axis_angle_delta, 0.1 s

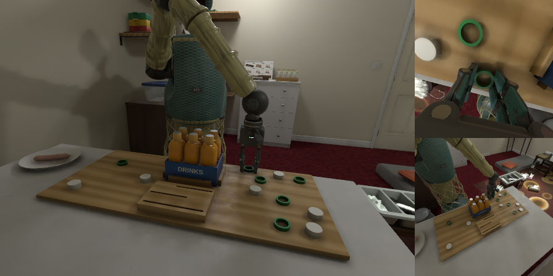R 680 186 34, 0 1 -100, -29 -96 0, 34. Camera 1374 -22 373, -95 7 -32, 7 100 3

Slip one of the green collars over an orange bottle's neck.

position: 0.0 0.0 0.6; rotation: -0.27 -0.91 -0.31 0.1; gripper: 2.4
